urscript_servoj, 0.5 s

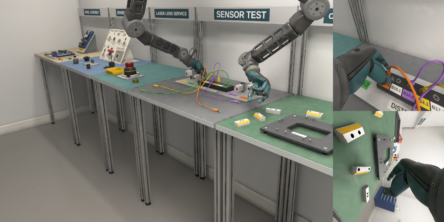R joints 32 40 -111 97 -107 92 -22, 0 -248 97, -79 17 -59, -22 -98 0, 15, tips 15 26 124, 15 68 125, 7 43 74, -10 40 66. L joints 6 28 -40 74 24 -14 57, 487 152 68, 10 -58 -81, -98 -20 2, 13, tips 16 -27 125, 15 -68 125, 6 -43 71, -10 -41 64. Torso joints 673. Base. Camera -1339 -510 539, 84 43 -34, 44 -90 -6
servoj([0.5541, 0.7035, -1.9449, 1.6930, -1.8642, 1.5976, -0.3854]) # right
rq_move(214) # right
set_thumb([0.015, 0.026, 0.124]) # right
set_index([0.015, 0.068, 0.125]) # right
set_middle([0.007, 0.043, 0.074]) # right
set_ring([-0.010, 0.040, 0.066]) # right
servoj([0.0964, 0.4928, -0.7038, 1.2980, 0.4149, -0.2465, 0.9877]) # left
rq_move(219) # left
set_thumb([0.016, -0.027, 0.125]) # left
set_index([0.015, -0.068, 0.125]) # left
set_middle([0.006, -0.043, 0.071]) # left
set_ring([-0.010, -0.041, 0.064]) # left
set_torso([0.673])
set_base([0.000, 0.000, 0.0000])

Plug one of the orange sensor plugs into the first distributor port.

servoj([0.5536, 0.7025, -1.9449, 1.6918, -1.8643, 1.5972, -0.3857]) # right
set_middle([0.007, 0.044, 0.074]) # right
servoj([0.0979, 0.5010, -0.7099, 1.2926, 0.4263, -0.2173, 0.9859]) # left
rq_move(240) # left
set_thumb([0.015, -0.031, 0.124]) # left
set_index([0.016, -0.061, 0.126]) # left
set_middle([0.007, -0.043, 0.074]) # left
set_ring([-0.010, -0.040, 0.066]) # left
set_base([0.000, 0.000, -0.0001])
